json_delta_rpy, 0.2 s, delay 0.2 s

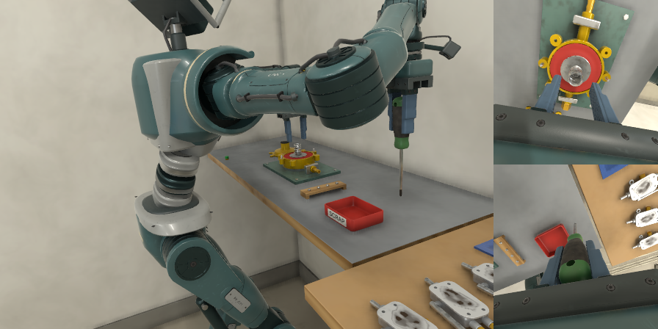R 319 -418 229, -2 -1 -100, -32 -95 2, 32. L 414 80 119, 0 0 -100, -99 11 0, 45. Base. Camera -234 -866 380, 41 87 -29, 88 -46 -11

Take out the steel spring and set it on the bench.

{"right": {"grip": 0.00}, "left": {"position": {"x": 0.0, "y": -0.2, "z": -7.1}}}
